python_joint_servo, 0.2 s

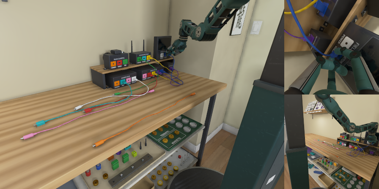R joints 17 41 63 2 -100 -32, 677 -120 145, 68 19 -71, 69 19 70, 27, tips 0 30 107, 15 9 151, -16 9 152. Torso joints 770. Base. Camera -311 623 370, 81 -41 -42, -45 -89 1
arm.servo_j([0.295, 0.711, 1.107, 0.042, -1.748, -0.555])
arm.gripper.move(0.027)
arm.move_thumb(0.000, 0.030, 0.107)
arm.move_index(0.015, 0.009, 0.151)
arm.move_middle(-0.016, 0.009, 0.152)
torso.move(0.770)
base.move(0.000, 0.000, 0.000)

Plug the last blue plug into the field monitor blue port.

arm.servo_j([0.287, 0.737, 1.057, 0.041, -1.723, -0.549])
arm.gripper.move(0.013)
arm.move_thumb(0.000, 0.030, 0.106)
arm.move_index(-0.004, -0.002, 0.140)
arm.move_middle(0.003, -0.001, 0.141)
